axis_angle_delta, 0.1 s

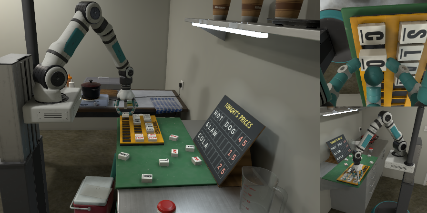R 406 324 72, 0 0 -100, 54 -84 0, 95, tips 0 -119 127, 112 -36 129, 17 21 147, 13 -17 93, -27 -9 147. Base. Camera 365 -1251 653, 15 93 -32, 99 -14 5

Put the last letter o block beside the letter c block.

position: 0.0 -0.1 -1.0; rotation: -0.11 0.10 0.99 0.5; gripper: 8.0; thumb: 0.0 0.1 0.0; index: 0.0 0.0 0.0; middle: -1.0 -0.8 -0.5; ring: 0.0 0.1 0.0; little: 1.1 0.7 -0.5
